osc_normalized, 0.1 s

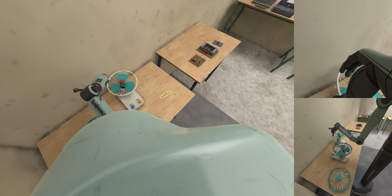R 657 95 280, 31 6 -95, 80 -55 23, 62, tips 19 16 148, 31 96 150, 8 97 150, -13 48 79. Base. Camera 88 -26 975, 42 -19 -89, -40 -92 0

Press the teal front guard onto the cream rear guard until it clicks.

[-0.048, 0.121, -0.008, -0.022, -0.010, 0.107, -0.08, 0.000, 0.000, 0.000, 0.000, 0.000, 0.000, 0.000, 0.000, 0.000, 0.000, 0.000, 0.000, 0.000, 0.000, 0.000]
